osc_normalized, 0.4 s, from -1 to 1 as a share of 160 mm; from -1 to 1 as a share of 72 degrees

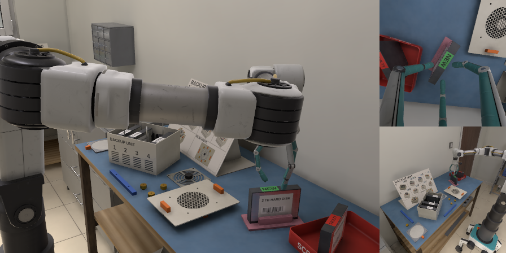R 645 -200 953, 0 0 -100, 41 91 0, 56, tips 0 -34 200, 30 18 199, -29 17 199. Base. Camera -107 -834 1463, 54 77 -35, 82 -57 1

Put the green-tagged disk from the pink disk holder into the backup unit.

[0.001, 0.009, 0.001, 0.001, -0.002, -0.009, 0.36, 0.000, 0.000, 0.000, 0.000, 0.000, 0.000, 0.000, 0.000, 0.000, 0.000, 0.000, 0.000]
